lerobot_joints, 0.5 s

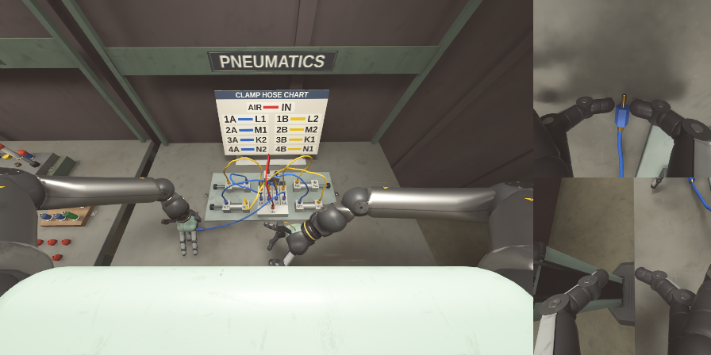R joints 57 53 -101 130 -37 -3 151, 227 -17 194, -28 69 -67, 95 9 -31, 30, tips 0 -25 145, 23 101 131, 0 23 146, -23 102 129. L joints 67 53 -119 100 -48 -19 -45, 358 321 11, -7 1 -100, 100 4 -7, 15, tips 0 17 129, 23 -103 129, 0 -16 130, -23 -102 129. Torso joints 923. Base. Head 0 57. Camera 125 1 816, 54 0 -84, 0 -100 0
{"right_j1.pos": 57.4, "right_j2.pos": 53.4, "right_j3.pos": -101.4, "right_j4.pos": 130.1, "right_j5.pos": -36.8, "right_j6.pos": -2.8, "right_j7.pos": 151.2, "right_grip.pos": 24, "right_thumb_x.pos": 0.0, "right_thumb_y.pos": -25.1, "right_thumb_z.pos": 144.8, "right_index_x.pos": 23.0, "right_index_y.pos": 100.6, "right_index_z.pos": 131.0, "right_middle_x.pos": 0.0, "right_middle_y.pos": 22.7, "right_middle_z.pos": 146.4, "right_ring_x.pos": -23.0, "right_ring_y.pos": 102.4, "right_ring_z.pos": 129.2, "left_j1.pos": 67.4, "left_j2.pos": 53.3, "left_j3.pos": -119.2, "left_j4.pos": 100.3, "left_j5.pos": -48.0, "left_j6.pos": -18.6, "left_j7.pos": -44.7, "left_grip.pos": 12, "left_thumb_x.pos": 0.0, "left_thumb_y.pos": 17.2, "left_thumb_z.pos": 128.7, "left_index_x.pos": 23.0, "left_index_y.pos": -102.7, "left_index_z.pos": 128.9, "left_middle_x.pos": 0.0, "left_middle_y.pos": -15.6, "left_middle_z.pos": 130.3, "left_ring_x.pos": -23.0, "left_ring_y.pos": -102.4, "left_ring_z.pos": 129.2, "t1.pos": 923.4, "forward.pos": 0.0, "left.pos": 0.0, "turn_left.pos": 0.0, "pan.pos": 0.0, "tilt.pos": 57.2}

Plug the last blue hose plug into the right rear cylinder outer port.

{"right_j1.pos": 57.3, "right_j2.pos": 53.4, "right_j3.pos": -101.4, "right_j4.pos": 130.0, "right_j5.pos": -36.8, "right_j6.pos": -2.8, "right_j7.pos": 151.1, "right_grip.pos": 24, "right_thumb_x.pos": 0.0, "right_thumb_y.pos": -24.8, "right_thumb_z.pos": 144.8, "right_index_x.pos": 23.0, "right_index_y.pos": 103.2, "right_index_z.pos": 128.4, "right_middle_x.pos": 0.0, "right_middle_y.pos": 22.6, "right_middle_z.pos": 146.4, "right_ring_x.pos": -23.0, "right_ring_y.pos": 102.3, "right_ring_z.pos": 129.4, "left_j1.pos": 66.7, "left_j2.pos": 52.0, "left_j3.pos": -120.6, "left_j4.pos": 98.6, "left_j5.pos": -45.8, "left_j6.pos": -18.3, "left_j7.pos": -45.1, "left_grip.pos": 12, "left_thumb_x.pos": 0.0, "left_thumb_y.pos": 17.0, "left_thumb_z.pos": 128.7, "left_index_x.pos": 23.0, "left_index_y.pos": -103.0, "left_index_z.pos": 128.6, "left_middle_x.pos": 0.0, "left_middle_y.pos": -15.7, "left_middle_z.pos": 130.0, "left_ring_x.pos": -23.0, "left_ring_y.pos": -102.0, "left_ring_z.pos": 129.7, "t1.pos": 923.8, "forward.pos": 0.1, "left.pos": 0.0, "turn_left.pos": 0.0, "pan.pos": 0.0, "tilt.pos": 57.2}
